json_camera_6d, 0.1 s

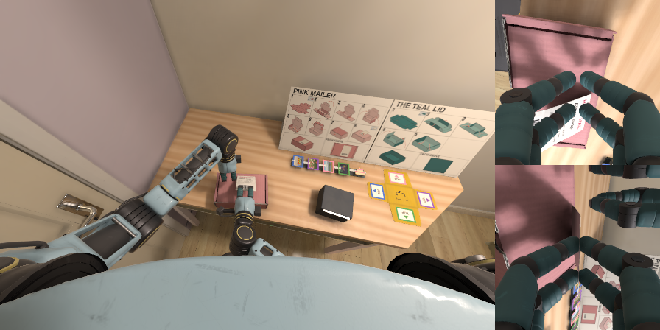R -6 96 685, 3 -51 86, 2 -86 -51, 0, tips 19 -4 130, 19 8 131, -19 7 130, -19 -5 130. L -72 37 719, 0 50 86, -9 -86 50, 3, tips 19 10 131, 19 -9 131, -19 -9 131, -19 10 131. Base. Head 0 60. Camera 775, 0 -50 -87
{"right": {"position": [-0.006, 0.096, 0.685], "rotation": [-0.999, -0.031, 0.022, 0.016, -0.862, -0.506], "gripper": 0.000, "thumb": [0.019, -0.004, 0.130], "index": [0.019, 0.008, 0.131], "middle": [-0.019, 0.007, 0.130], "ring": [-0.019, -0.005, 0.130]}, "left": {"position": [-0.072, 0.037, 0.719], "rotation": [-0.995, 0.080, -0.051, -0.095, -0.860, 0.501], "gripper": 0.003, "thumb": [0.019, 0.010, 0.131], "index": [0.019, -0.009, 0.131], "middle": [-0.019, -0.009, 0.131], "ring": [-0.019, 0.010, 0.131]}, "base": [0.000, 0.000, 0.000], "head": [0.000, 1.046]}

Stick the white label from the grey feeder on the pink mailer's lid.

{"right": {"position": [-0.005, 0.108, 0.700], "rotation": [-0.999, -0.030, 0.024, 0.016, -0.884, -0.467], "gripper": 0.000, "thumb": [0.019, 0.004, 0.127], "index": [0.019, -0.006, 0.125], "middle": [-0.019, -0.004, 0.125], "ring": [-0.019, 0.002, 0.127]}, "left": {"position": [-0.022, 0.035, 0.724], "rotation": [-1.000, -0.002, -0.002, 0.001, -0.877, 0.481], "gripper": 0.002, "thumb": [0.019, 0.010, 0.131], "index": [0.019, -0.009, 0.131], "middle": [-0.019, -0.009, 0.131], "ring": [-0.019, 0.009, 0.131]}, "base": [0.000, 0.000, 0.000], "head": [0.000, 1.045]}
